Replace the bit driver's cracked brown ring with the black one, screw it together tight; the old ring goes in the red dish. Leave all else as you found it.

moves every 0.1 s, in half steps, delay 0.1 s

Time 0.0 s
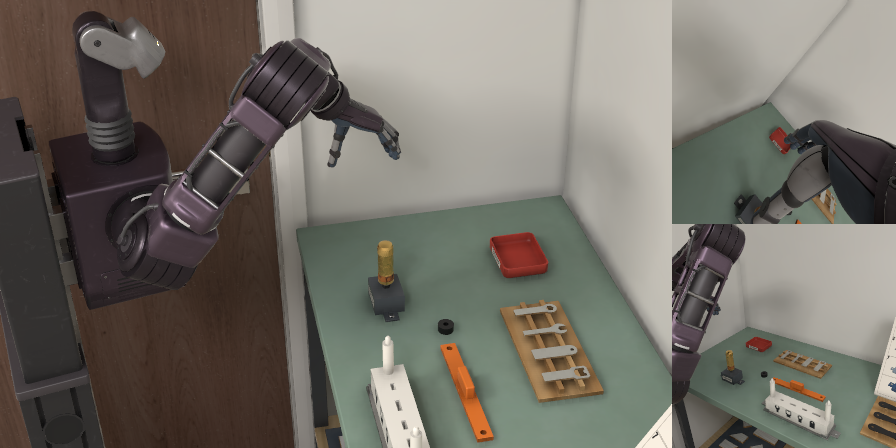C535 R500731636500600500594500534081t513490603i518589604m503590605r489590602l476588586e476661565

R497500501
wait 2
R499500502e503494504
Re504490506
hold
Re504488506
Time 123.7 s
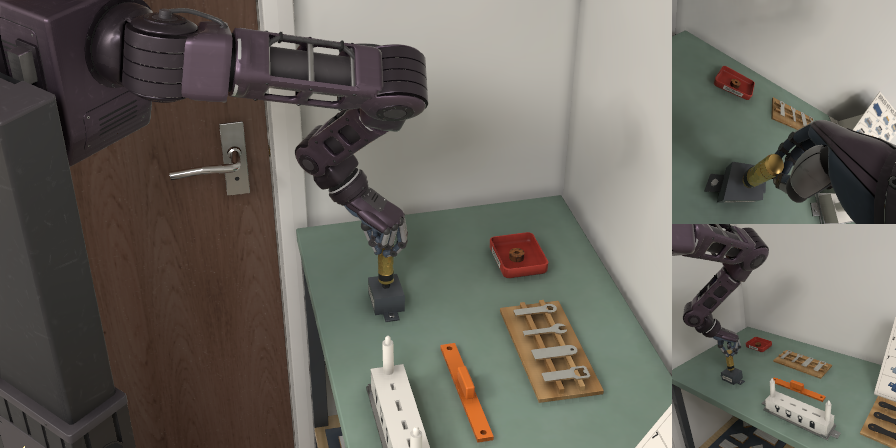C535 R508763615500600500594500465007t509530602i522554605m505545602r492536547l482535543e510671585

R501496512501544498500t506519492i493485495e494490532
R502496514501540498500t506521491i498484494m499496498e494494526
Re498498510
hold
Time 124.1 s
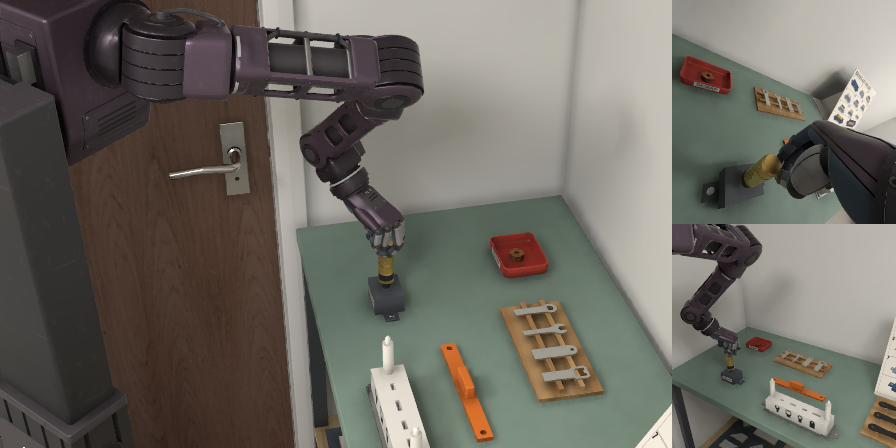C535 R508763614500600500581500442000t509535601i518549605m505543602r492536547l482535543e509670589

Rm500493498
Rm501493497
Rt506512495i499489496m501496498l500500501
R504496515500494500500t504496501i501502500m501509501r500500501l501499503
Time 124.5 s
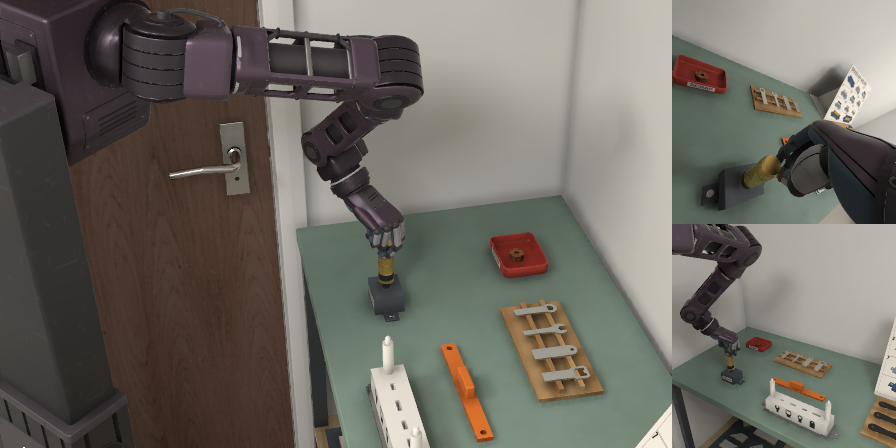C535 R508763614500600500580500440000t509537601i518549605m504543603r492536547l482535543e509670590

R504488515500484500500t504479503i501515500m501521502r500499505l501498506
R502478514503474499500t504474503i501518500m500523502r500498507l500499504
R502466510503462499500t507472502i501517499e512462488
R502458501498450499500i500508500r500499504l500500501
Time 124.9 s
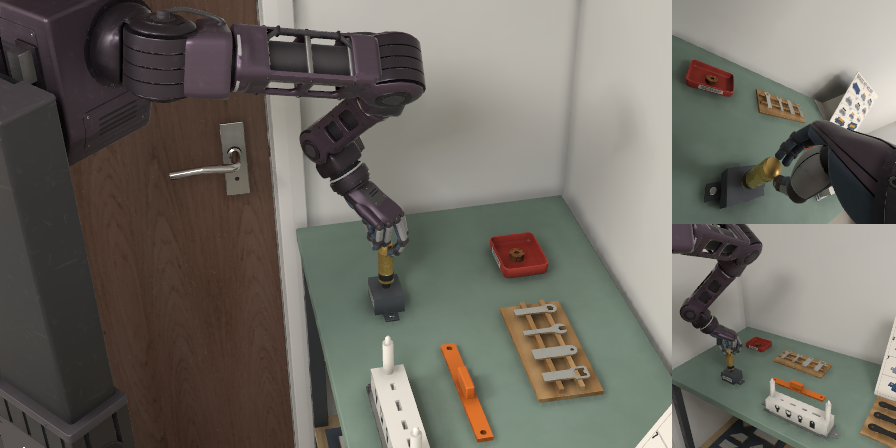C535 R508761616500600500585500448026t510522604i519561605m506561605r492534552l482533547e510668589

R499452497498444499500t501495500i500502500l500500501
R494452495500444500500t499502500
R485456491500444500500l500500501e514476442
R476464485500444500500e511494425
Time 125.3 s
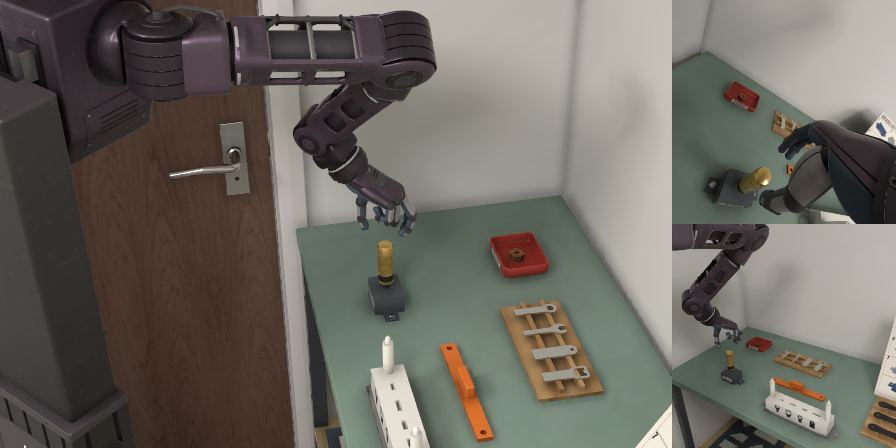C535 R508751616500600500599500484048t513508604i520568605m505568605r492533555l482533548e513659583

R471468482500446500500e508500417
R469470481500446500500l501500501e503502413
R475474484500454500500e500500420
R480480486500464500500e496502434
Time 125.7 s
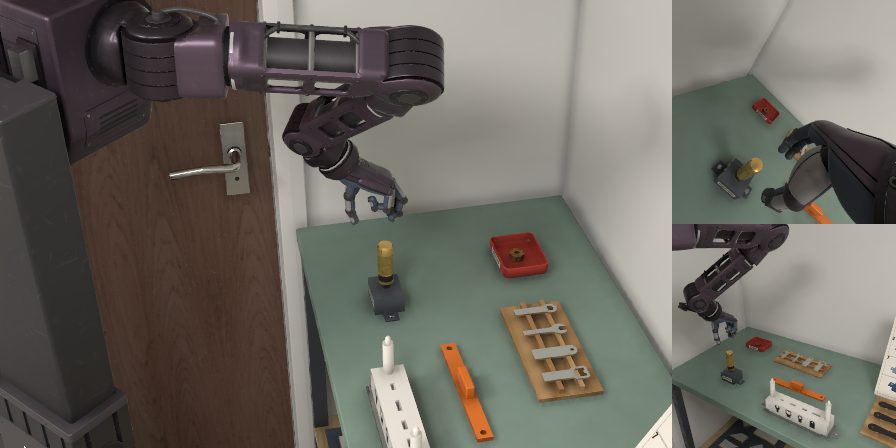C535 R503744612500600499597500525045t513510604i520568605m505568605r492533556l482533549e515658567

R487488494500478500500e496502456
R494494499e498500481
hold
R497500501
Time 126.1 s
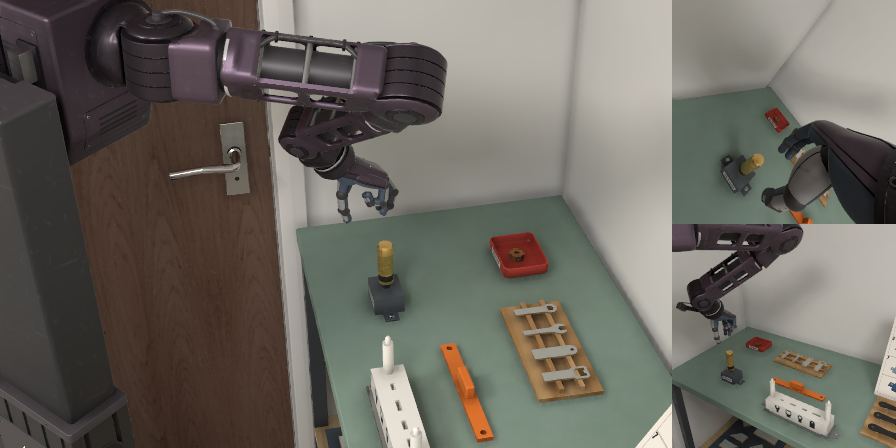C535 R500741610500600500591500542045t513510604i520568605m505568605r492533556l482533550e514658558

Rt500502500i500499500m500499500
R501504503500490500500t500504500i500498500e498504481
R506512505502474501500t501513499i500494500m500494499r500501498l500500499e492510465
R513520510502458501500t500505500i500498500m500498500r500500499l500499500e489514448
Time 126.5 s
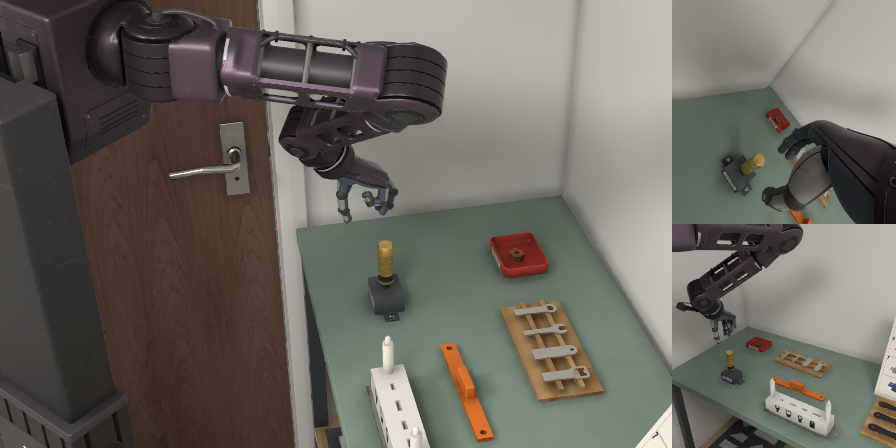C535 R500741611500600499590500544043t513512604i520567605m505568605r492533556l482533550e514659557

R517526515501442498500t501514498i500493499m500493499r500500498l500500499e486516445
R519528516501434498500t499496501i500499500m500499501r500500501l500500501e485514451
R519530516500432500500e487512461
R519534516500432500500e492510479
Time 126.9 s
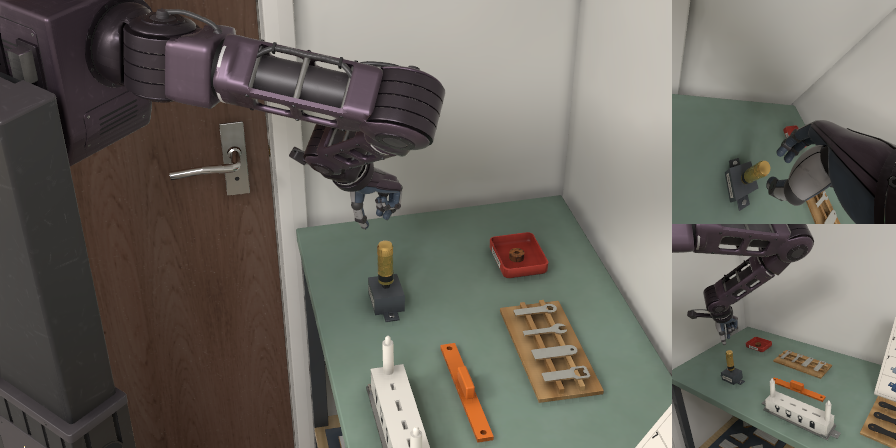C535 R504747613500600500567500575026t513523603i520562605m505562605r492534554l482533549e511662547

R519538516502438501500m500501500e499508502
R514542513502456501500i500501500
R504544506500480500500
R498540504500494500500
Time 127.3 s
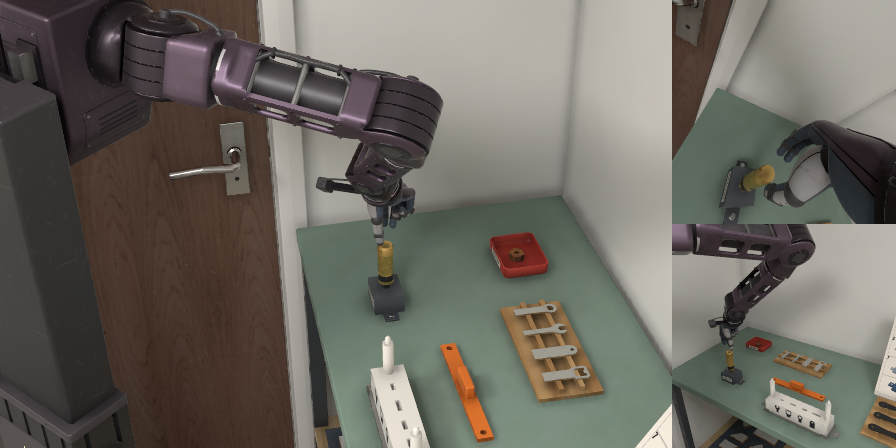C535 R508755616500600500529500596036t512515605i520563605m505563605r492534555l482533550e511664547

R497534501
R497522501
R497510501
hold
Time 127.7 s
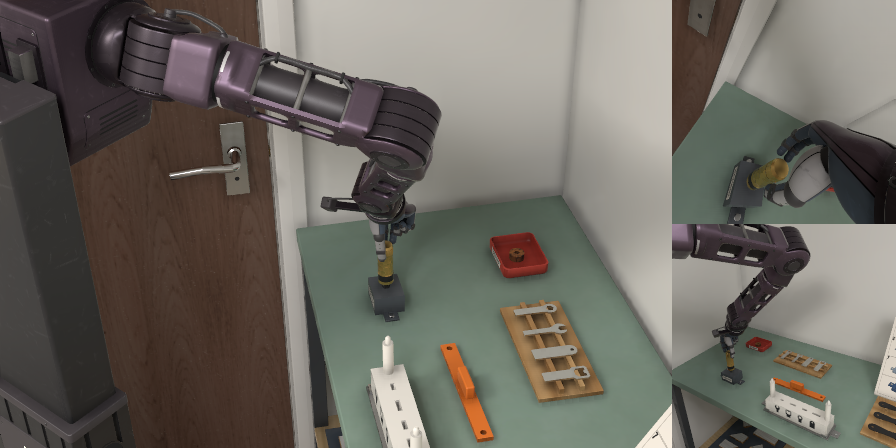C535 R508762616500600500527500596036t512515605i520564605m505564605r492534555l482533550e511669549

hold
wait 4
R498498504
hold
hold
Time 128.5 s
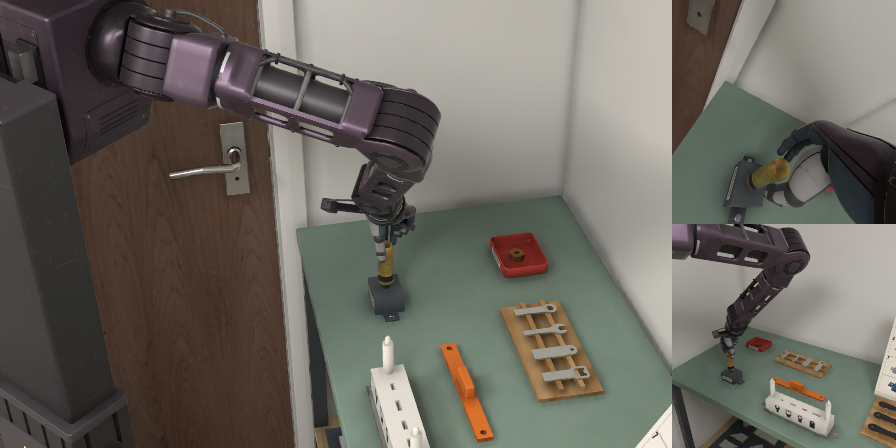C535 R508763616500600500527500596036t512515605i520564605m505564605r492534555l482533550e510670549

hold
R497498501
R495498502t500506500i500495500m500495500
R496498503
Rm500495500
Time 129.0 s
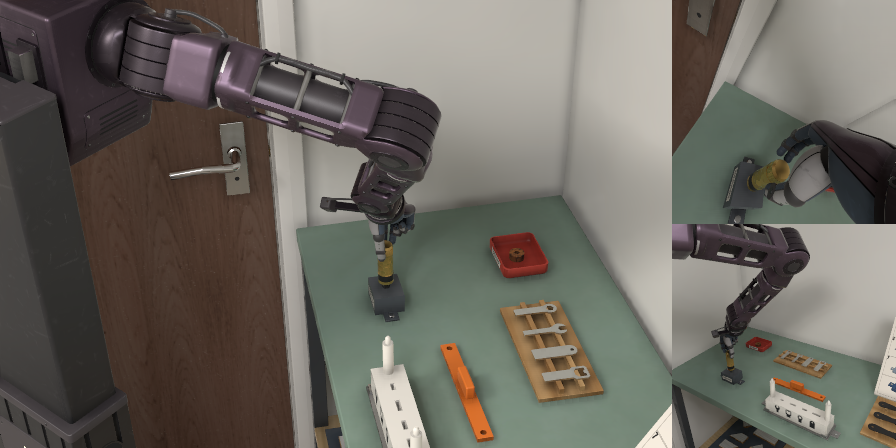C535 R508763617500600500527500596032t512517605i520562605m505561605r492534555l482533550e511670550

Rt500505500i500495500m500495500
Rt500505500m500495500
Rt500505500i500495500m500495500
Rt500500499i500495500m500499500
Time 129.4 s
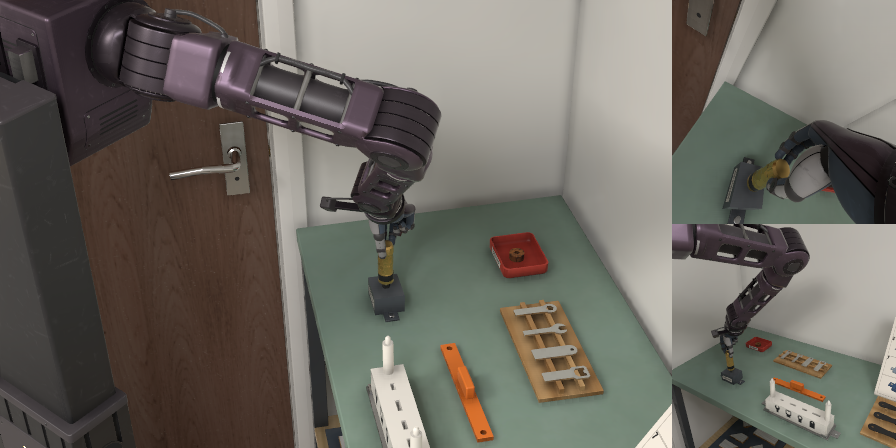C535 R508763617500600500527500596022t512522605i520556605m505556606r492534555l482533550e511670550

Rt500500499i500497500m500500499
Rt501513497i499497499m500495498r500500499l500500499
Rt502524493i499493497m500490496r500500497l500500498
hold
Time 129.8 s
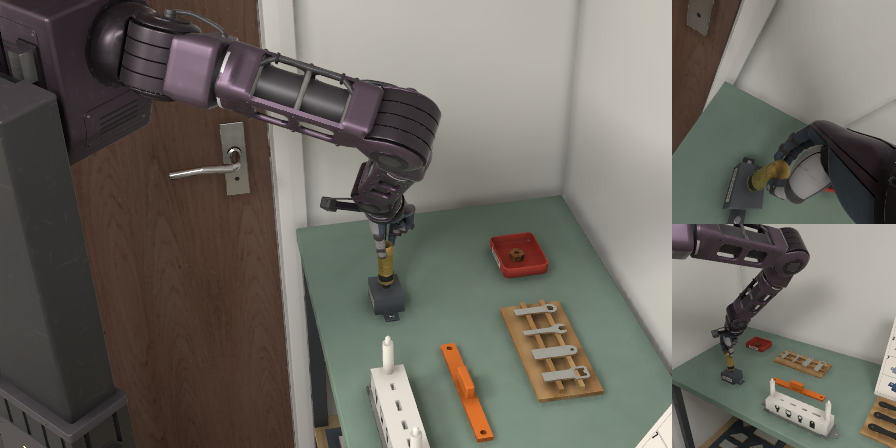C535 R508763617500600500527500596020t512523604i520555605m505556605r492534555l482533550e511670550

Rt502520493i499491497m499489496l501500498
Rt502519494r500500498l501500498
Rr500500498
R497498501r500500498l500500498
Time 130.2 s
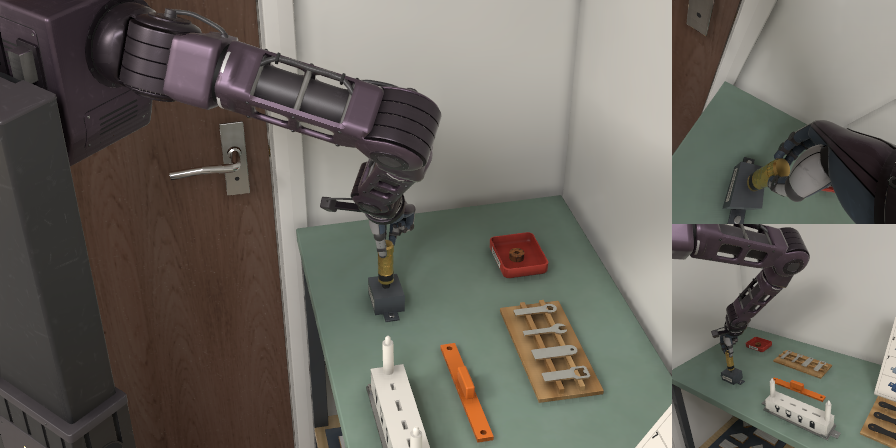C535 R508763617500600500527500596018t512524604i520555605m505555605r492534552l483533547e511670550

R497498501500502500500
R497498501500512500500r500500498l500500498
R497498501500522500500
R497498501501528498500
R499498502501528498500r500501498l500501498
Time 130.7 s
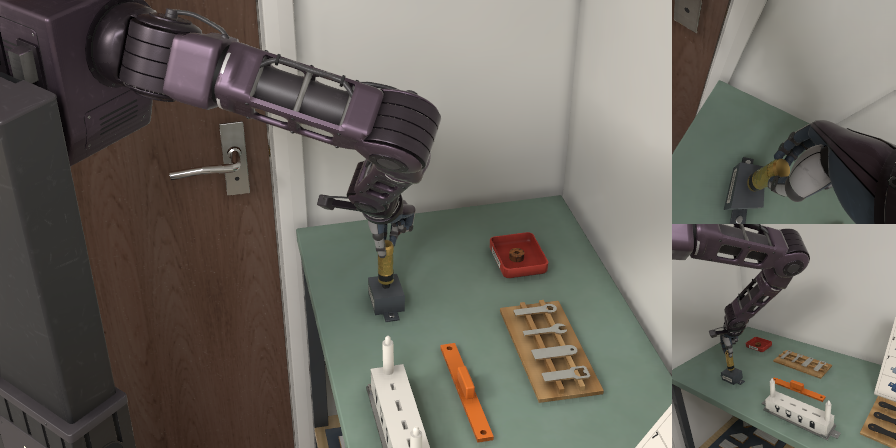C535 R508763617500600500535500594018t512524605i520554605m505555605r492534550l482533545e510671549

R499500502500528500500
R499500502500528500500t505521493
R499498502500528500500t506524491i498491497m500488495r499501499l500501499
R499498502500528500500t508526490i498490497m500486494
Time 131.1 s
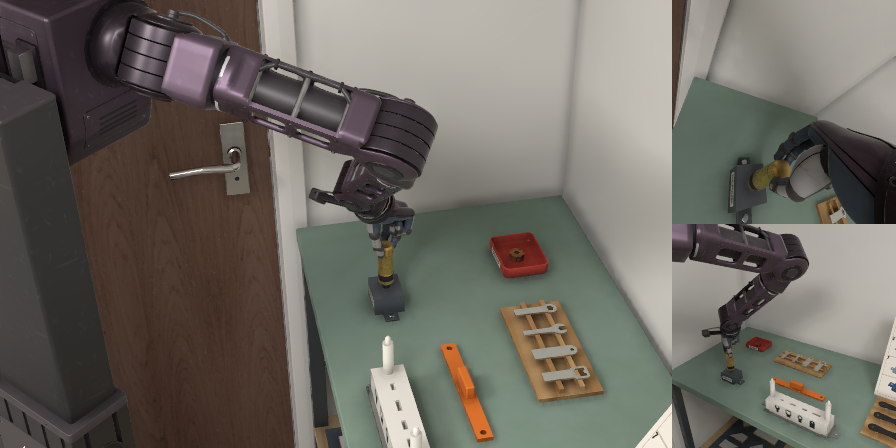C535 R508763617500600500553500585018t509524605i520553605m505555605r492535548l482534543e509673549

R501498503500530500500t508527489i498489496
R499498502500528500500t510527489r500501499e500506513
R502498501500522500500t509528489
R502500501498514499500t506527489i498491497m499484493
